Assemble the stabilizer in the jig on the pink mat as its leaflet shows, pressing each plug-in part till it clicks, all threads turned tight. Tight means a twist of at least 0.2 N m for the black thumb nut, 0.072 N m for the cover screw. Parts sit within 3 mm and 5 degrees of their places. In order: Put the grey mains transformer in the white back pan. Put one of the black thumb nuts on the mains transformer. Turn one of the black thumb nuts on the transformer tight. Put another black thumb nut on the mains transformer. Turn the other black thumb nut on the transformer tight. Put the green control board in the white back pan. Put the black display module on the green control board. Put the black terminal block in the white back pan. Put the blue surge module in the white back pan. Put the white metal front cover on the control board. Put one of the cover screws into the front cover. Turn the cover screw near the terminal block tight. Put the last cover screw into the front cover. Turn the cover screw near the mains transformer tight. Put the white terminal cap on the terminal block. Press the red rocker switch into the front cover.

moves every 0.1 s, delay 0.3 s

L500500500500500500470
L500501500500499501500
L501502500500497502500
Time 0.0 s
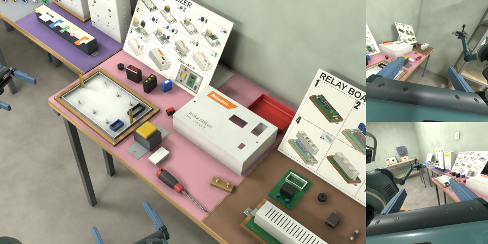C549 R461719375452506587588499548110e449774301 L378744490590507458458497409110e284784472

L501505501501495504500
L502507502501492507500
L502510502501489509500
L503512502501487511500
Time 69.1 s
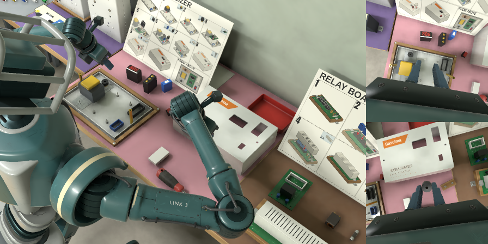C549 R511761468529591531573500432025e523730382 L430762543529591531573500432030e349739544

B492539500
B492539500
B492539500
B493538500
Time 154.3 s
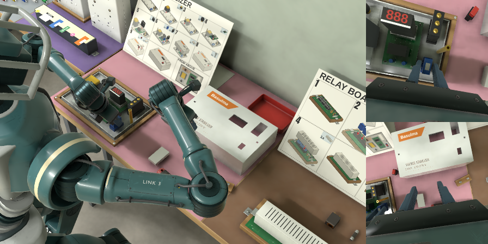C549 R499761478529591531573500432051e509722391 L439795509526592530573501432029e373747548

L492468505e499469509
L489469515e486473512
L486474529500500500500e469481514
L483479540501500499500e456485514
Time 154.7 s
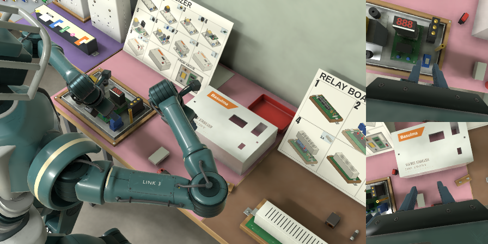C549 R499762478529591531573500432051e509722391 L437784507526592530573501432029e375741550

L481482546e449485512
L481482548500499499500
L482484548500499499500
L483485546
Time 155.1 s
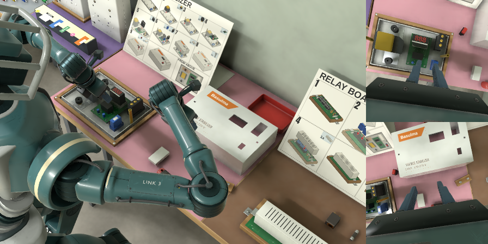C549 R499761478529591531573500432051e509722391 L431773519527591530573501432029e363731555

L483486543501500499500
L485487539
L489490529
L494494518
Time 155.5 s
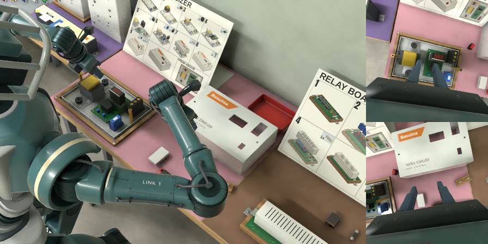C549 R499761478529591531573500432051e509722391 L423766539528591530574500432029e342727557

L497497509
hold
hold
hold
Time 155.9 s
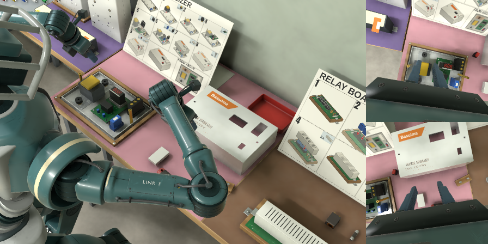C549 R499761478529591531573500432051e509722391 L418762551529591531573500432029e331725556

hold
hold
L499501499
hold
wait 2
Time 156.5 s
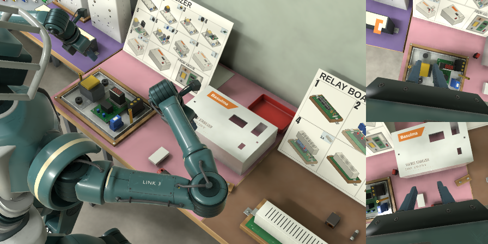C549 R499761478529591531573500432051e509722391 L418761553528591531574500432029e331724556

hold
B500497500
B500494500
L501500500 B500490500
B500487500
B500485500
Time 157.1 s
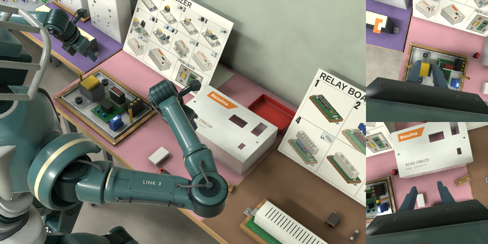C549 R499761478529591531573500432051e509722391 L418762552528591531574500432029e331725555

B500482500
B500478500
B500475500
B500473500
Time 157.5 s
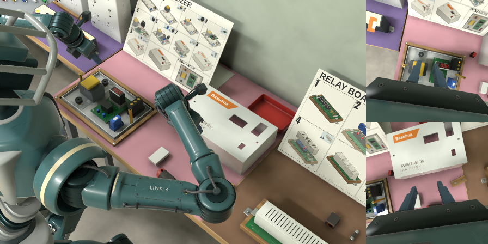C549 R503761474529591531573500432051e513722387 L422762548528591531574500432029e335725552

B500471500
B500469500
B500468500
B500466501
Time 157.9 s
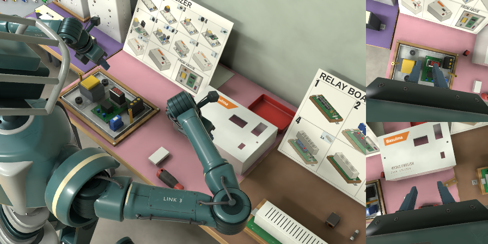C549 R510761467529591531573500432051e521722380 L429762542528591531574500432029e342725545

B500463501
B500462500
B500461500
B500461500
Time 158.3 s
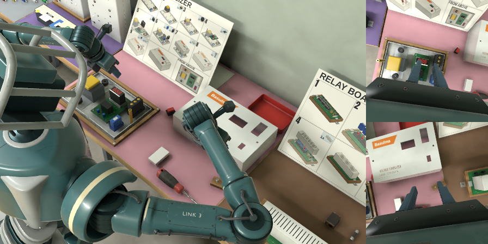C549 R522761457529591531574500432051e531722371 L441762531528591531574500432029e352725535

B500461500
B500461500
B500460500
B500460500
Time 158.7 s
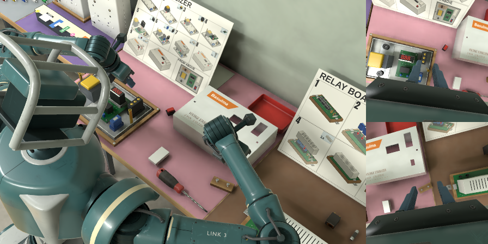C549 R534761445529591531574500432051e543722360 L453762520528591531574500432029e365725524

B500462500
B501463500
B501463501
B500464501
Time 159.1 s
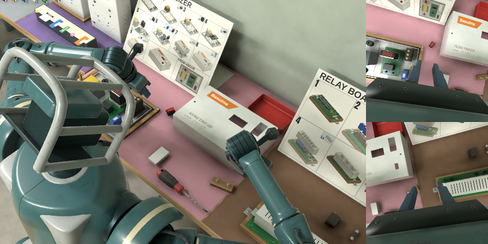C549 R547762434528591531574500432051e556722348 L466762508528591531574500432029e377725513

B500466500
B500469500
B500470500
B500472500
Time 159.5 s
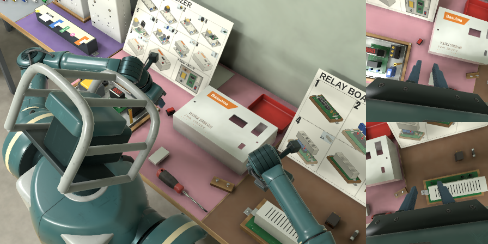C549 R559762424528591531574500432051e568722338 L477762498528591531574500433029e389725502

B500475500
B500478500
B500481500
B500483500
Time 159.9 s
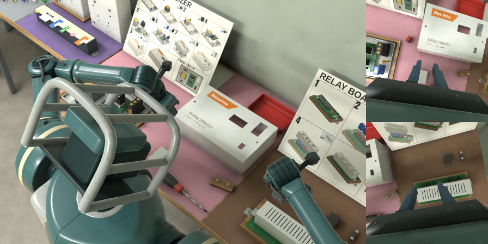C549 R568762415528591531574500432051e577722329 L487762489528591531574500433029e399725493

B500487500
B500489500
B500493500
B500496500
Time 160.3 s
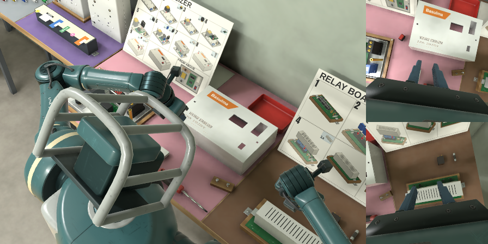C549 R574762410528591531574500432051e584722323 L493762484528591531574500433029e405725487

hold
hold
hold
L506501500500500500515
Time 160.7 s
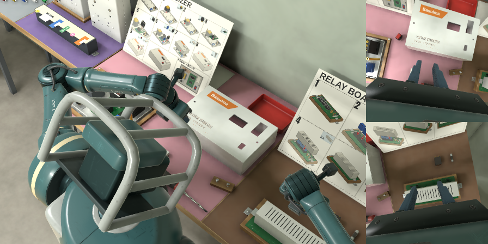C549 R576762408528591531574500432051e586722321 L495762482528591531574500433029e407725485

L515503499
L527505499
L538506498
L548508498
L554509497
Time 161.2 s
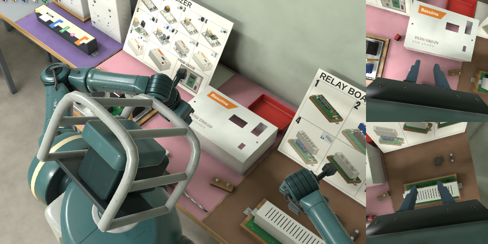C549 R576761408529591531574500432051e586722321 L497762482528591531574500433039e411725486

L555509497
L555509497
L556509497
L555509497
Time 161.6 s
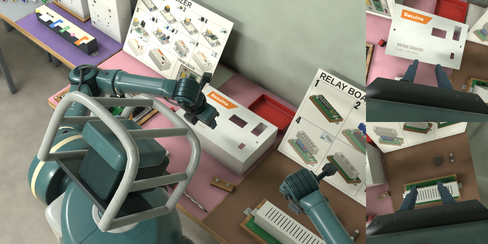C549 R576761408529591531574500432051e586722321 L514765481528591531574500433044e431727487

L550508498
L545507498
L532505499
L520503499
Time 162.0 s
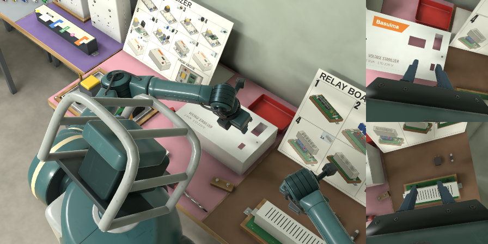C549 R576761408529591531574500432051e586722321 L540770480527591531574501433044e453729482

L509500500
hold
hold
L500500501
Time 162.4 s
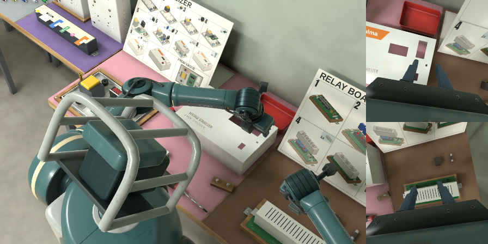C549 R576761408529591531574500432051e586722321 L554772479528591531574501433044e465729475

hold
L501503501
L502506502
L504512503
L505516505
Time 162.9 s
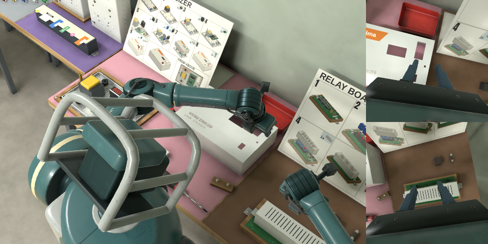C549 R576761408528591531574500432051e586722321 L555772479528591531574500433044e466729475

L505519506500501501500
L506519506
L506518506
L505517506
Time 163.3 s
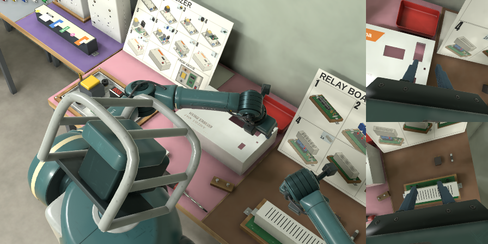C549 R576761408528591531574500432051e586722321 L557777481528591531574500433044e467731474

L504514505
L503511504
L502507502
L501505501
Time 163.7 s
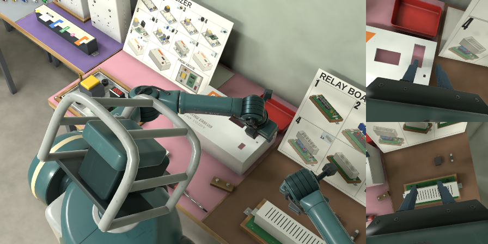C549 R576761408529591531574500432051e586722321 L559784483528591531573501432044e469734472

hold
hold
L500500500500500500460
L500500501500500500460
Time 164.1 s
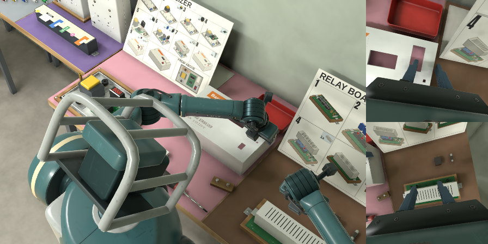C549 R576761408529591531574500432051e586722321 L560788484528591531573501432044e470736471

L500500501500500500461
L500500500
hold
hold
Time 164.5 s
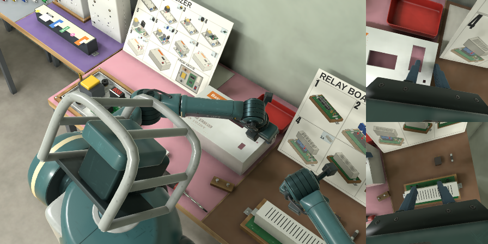C549 R576761408528591531574500432051e586722321 L560788484528591531573501432030e470736471

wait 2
L500498501
L500497500500500501500
L499493500
L499489500501500501500
L499483500
L500479500502500502500
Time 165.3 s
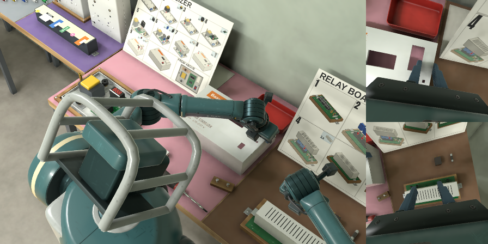C549 R576762408528591531574500432051e586722321 L560788485528591531573501432027e470736471

L499473499503500503500
L499471499
L498468499502501503500
L496468501
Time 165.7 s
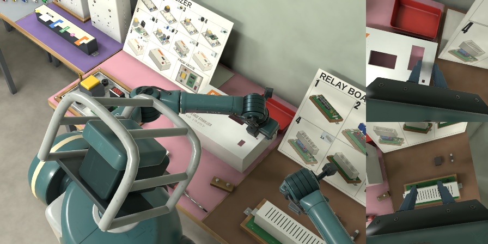C549 R576762408528591531574500432051e586722321 L560783485528591531573500432027e469733472

L490471503
L482478506
L473487509
L465493512
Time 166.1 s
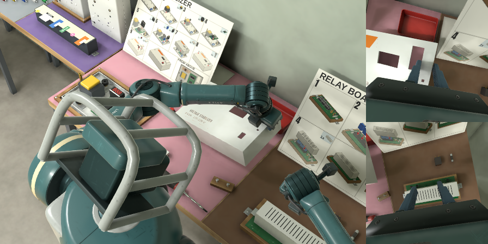C549 R576762408528591531574500432051e586722321 L559770485526591532573503432030e470727472

L460498514
L457500516
L458501515
L459500513
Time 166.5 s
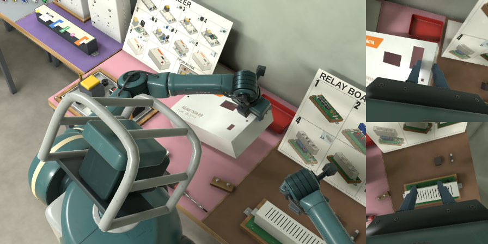C549 R576762408528591531574500432051e586722321 L549764488527591532573503431030e460725478

L459499513
L454502517e457499507
L444511526e454500505
L435520533e451500503
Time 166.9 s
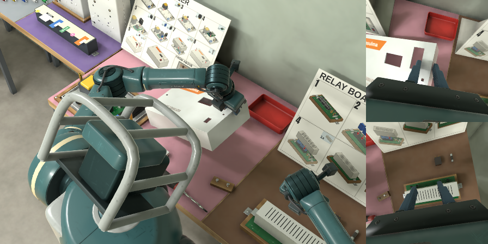C549 R576762408528591531574500432051e586722321 L533764493526591532573503431030e443726485

L498503504500500501500 B500500500
R499503504 L498501504500500500500
L498503503
hold
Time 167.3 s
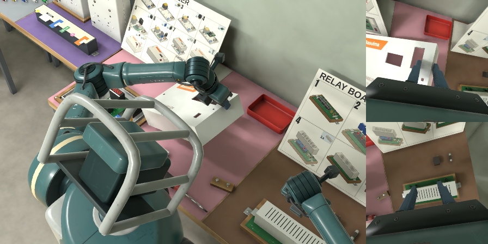C549 R576761407528591531573501432051e586721321 L526757492537589528569493428030e432725487

hold
L498503503
L499502502
L500502501
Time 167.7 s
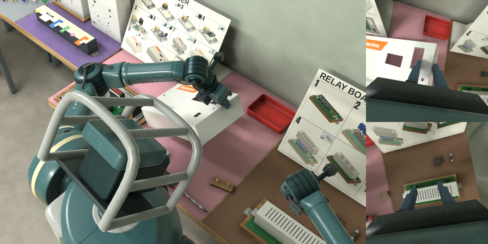C549 R576761408528591531574500432051e586722321 L526756492539588527569492428029e432725487

hold
L501504499502500503500
L503507497503500504500
L505511495504500505500
